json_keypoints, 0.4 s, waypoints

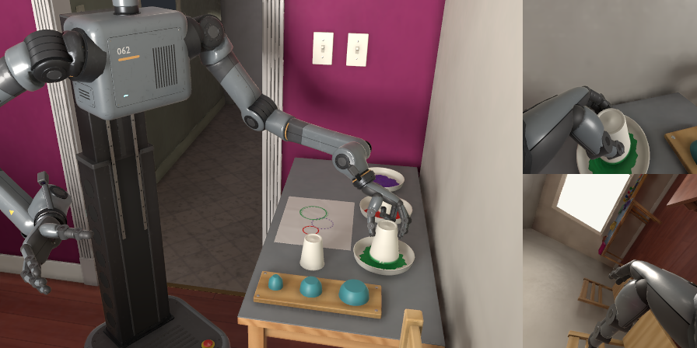R 420 -409 251, 98 17 5, 18 -95 -25, 96, tips 17 -13 122, 29 106 123, 6 107 125, -18 107 121. L 675 328 89, 33 -39 -86, -76 -65 1, 54, tips 16 -11 124, 27 -79 125, 6 -82 125, -13 -42 57. Base. Camera 1260 -703 813, -64 63 -44, 70 71 0
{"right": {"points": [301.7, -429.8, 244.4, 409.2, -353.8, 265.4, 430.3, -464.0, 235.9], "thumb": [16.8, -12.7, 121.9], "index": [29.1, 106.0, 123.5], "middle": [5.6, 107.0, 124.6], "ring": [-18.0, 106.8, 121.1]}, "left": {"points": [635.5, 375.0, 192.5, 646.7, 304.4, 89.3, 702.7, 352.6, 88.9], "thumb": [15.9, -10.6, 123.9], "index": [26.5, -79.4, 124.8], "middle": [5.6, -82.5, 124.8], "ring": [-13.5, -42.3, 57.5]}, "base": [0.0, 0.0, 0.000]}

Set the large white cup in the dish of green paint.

{"right": {"points": [300.7, -429.6, 244.8, 408.1, -353.6, 266.0, 429.3, -463.7, 236.5]}, "left": {"points": [634.0, 375.7, 178.0, 651.6, 310.2, 74.7, 696.2, 348.9, 74.6], "thumb": [16.2, -16.6, 123.8], "index": [26.6, -76.7, 124.7], "middle": [5.6, -79.6, 125.1], "ring": [-13.4, -42.4, 57.4]}}
